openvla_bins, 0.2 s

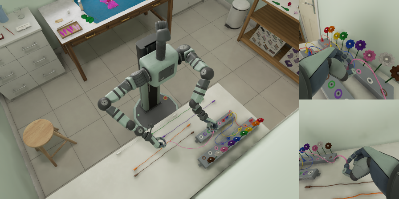R 111 296 1443, 85 5 52, 25 83 -50, 0, tips 15 30 91, 16 45 92, 5 37 56, -9 36 49. L 455 237 1500, 10 100 -1, -99 10 -9, 0, tips 14 -31 90, 16 -45 92, 6 -37 56, -9 -36 50. Base. Camera 1570, -3 -50 -86

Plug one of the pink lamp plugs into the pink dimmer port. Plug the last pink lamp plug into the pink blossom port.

128 128 128 128 128 128 0 128 128 128 128 128 128 128 128 128 128 128 128 142 158 120 127 118 114 0 128 126 128 128 129 127 128 128 127 128 128 127 128 128 128
